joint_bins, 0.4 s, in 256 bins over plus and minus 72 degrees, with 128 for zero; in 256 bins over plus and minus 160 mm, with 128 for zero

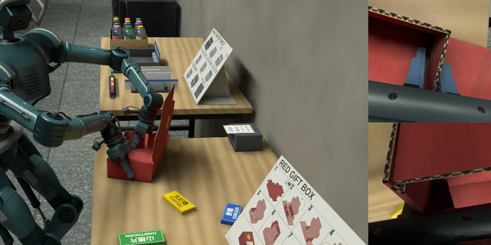R joints 81 32 -104 108 47 -75 87, 490 -112 811, 47 -7 -88, 3 100 -7, 14. L joints 81 27 -102 78 103 -85 51, 445 129 797, -35 -2 -94, -3 100 -1, 14. Torso joints 354. Base. Camera 841 -1583 1682, -11 91 -41, 99 13 4

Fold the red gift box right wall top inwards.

125 127 127 125 126 130 128 26 128 128 128 127 128 128 127 33 128 128 128 128
